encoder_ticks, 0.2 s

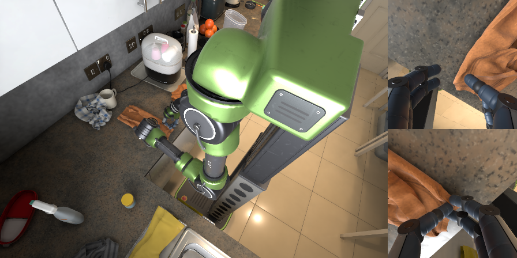R joints -28 -14 102 17 -46 162, 386 -17 941, 0 11 -99, -76 -64 -7, 0, tips 0 -8 144, 12 4 146, -12 -4 144. L joints -6 -16 110 36 -68 126, 398 115 980, 1 -7 -100, 56 -82 6, 36, tips 0 27 145, 12 -26 147, -12 -26 147. Torso joints 838. Base. Camera 3 482 1903, 23 -49 -84, -84 -54 9
1729,1884,3214,2238,1522,3897,0,0,-8,144,12,4,146,-12,-4,144,1974,1867,3304,2453,1274,3479,36,0,27,145,12,-26,147,-12,-26,147,838,0,0,2048

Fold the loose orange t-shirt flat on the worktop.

1724,1882,3199,2232,1541,3905,0,0,17,128,12,-18,134,-12,-21,134,1981,1867,3299,2466,1258,3445,34,0,27,145,12,-25,146,-12,-26,147,838,0,0,2048
